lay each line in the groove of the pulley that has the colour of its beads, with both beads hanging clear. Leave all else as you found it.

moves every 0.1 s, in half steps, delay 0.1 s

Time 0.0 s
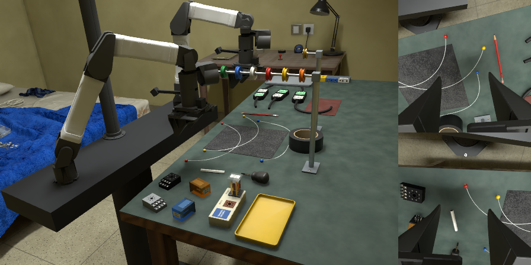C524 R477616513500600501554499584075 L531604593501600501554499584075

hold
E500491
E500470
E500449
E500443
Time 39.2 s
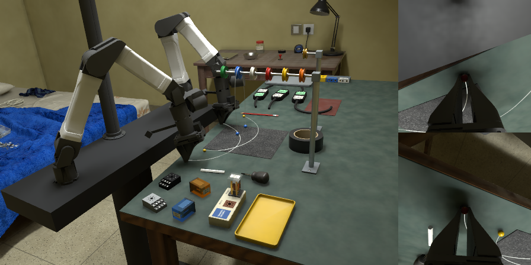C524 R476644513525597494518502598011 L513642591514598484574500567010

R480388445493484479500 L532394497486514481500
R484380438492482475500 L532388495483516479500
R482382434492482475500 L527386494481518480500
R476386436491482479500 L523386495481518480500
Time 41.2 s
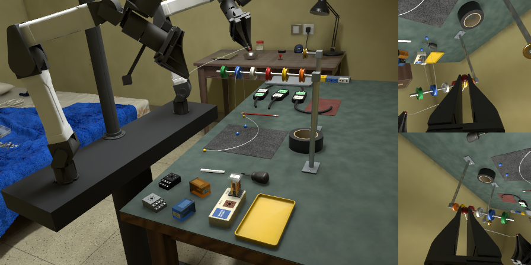C524 R493560472581558512468525591011 L547562568535559427594476525010

R618488429492482475500 L598482435484522483500
R615492428492482475500 L600488435484522483500
R606500432493484477500 L593496439484520485500
R592506441494486481500 L580502444487518487500
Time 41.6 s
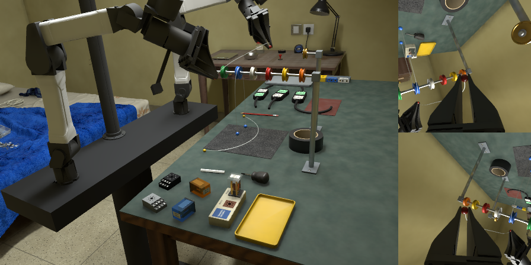C524 R511559460586547519463533587011 L563560558531549418594469517010

R568506456495490487500 L558502457489514488500
R542500475498494490500
hold
hold
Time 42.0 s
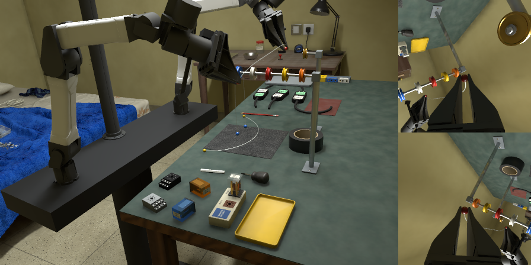C524 R520561454588543523460536584011 L571561553528544414593466513010

R511496494
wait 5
R504504499 L501500494
R497512503 L493508495
R495524503 L491518496
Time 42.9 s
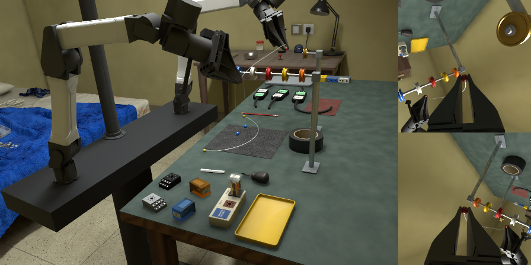C524 R521561454588541523461537584011 L571562553528543414593465513010

R492530502 L489526496
R494524499 L493526495499502496500
R496518501 L495522497
R497506503 L495514497
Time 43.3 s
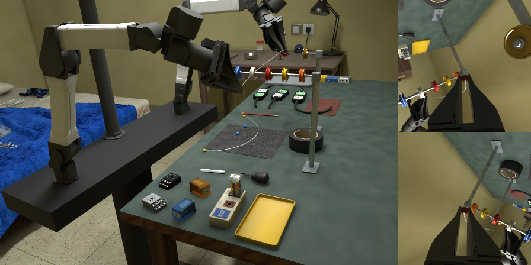C524 R520568454587543523460536584011 L571567553528544414593466513010

R498498500
hold
hold
hold
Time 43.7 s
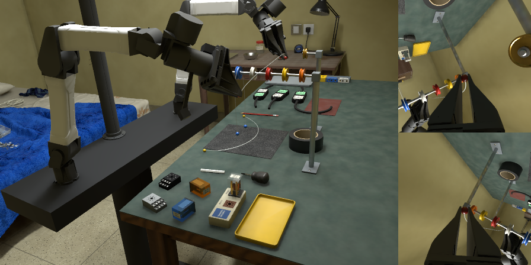C524 R520569454588542523460536584011 L571569553528543414593466513010

hold
R496500501 L495500497
R496508501 L496508499
R498516502 L495516497
R500522502 L494524493
R503544505500500500500 L494536491500500498500
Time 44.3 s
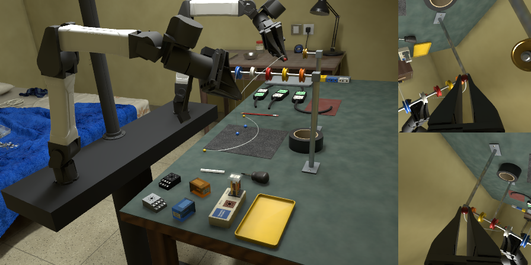C524 R520572455588542523460536584011 L570572553528543414593466513010

R506570511503502503500 L493552487500498502500
R511592520505504505500 L494580481502498508500
R517606529506504507500 L492604473505496511500
R521616540508502508500 L486614462505496513500
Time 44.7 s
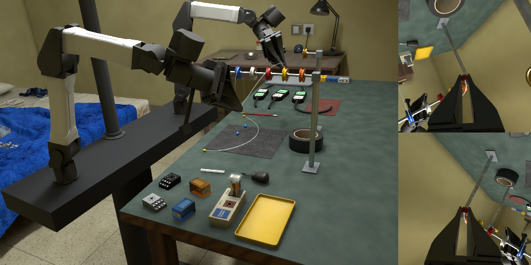C524 R521583456587543523461535585011 L569582551527544415594468513010

R523618548509502512500 L481614451503496516500
R526612556509504512500 L474610444504496518500
R532600561508504510500 L468602439504496518500
R541582565508504507500 L463592434506496517500
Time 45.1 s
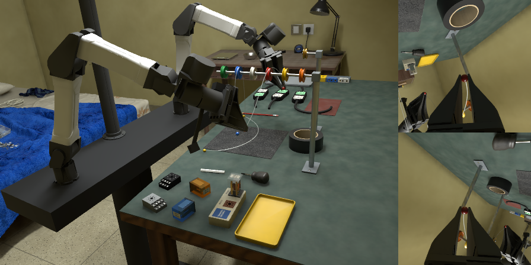C524 R525600464585547523460528587011 L566599543525548416596475515010

R546568572509504504500 L459584427506498517500
R550562579510504506500 L456574422506498517500
R556554586510504506500 L453568418506496517500
R554546588508502508500 L455556416506496517500
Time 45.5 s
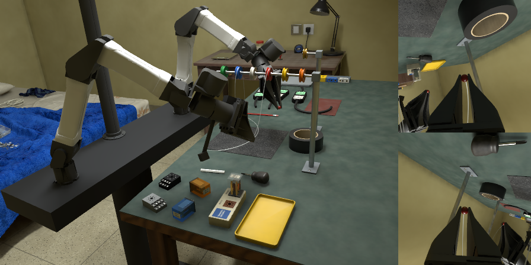C524 R533613478583550524461521590011 L559612529522552418598485516010

R547540584506502509500 L460542419505496515500
R536530570506502509500 L467532432
R526524554 L476520446502498508500
R516518533 L488508464501498504500
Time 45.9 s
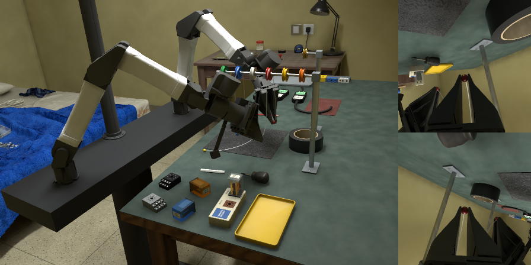C524 R540617490582552525461517591011 L552619517518556419598492517010

R508516517
hold
hold
hold
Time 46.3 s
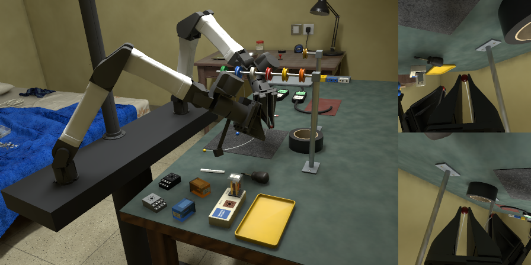C524 R541618492582552526461516591011 L551619516518557420598493517010

hold
R500510502501502504500
R500500500500500500500
hold
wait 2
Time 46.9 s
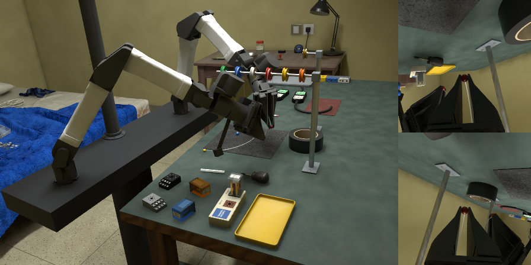C524 R541618492582552526461516591011 L551619516518557420598493517010

R500500500
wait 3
R500500500500500500525 L507498492500500498526
hold
L505498493
hold
